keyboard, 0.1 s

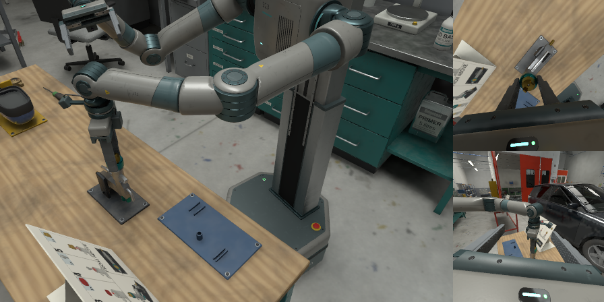R -365 425 947, 38 19 -91, -92 15 -35, 128. L -314 687 743, 0 100 0, -10 0 99, 47. Base. Camera 889, 0 66 75, 100 -1 0

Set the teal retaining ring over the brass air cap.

L> x6
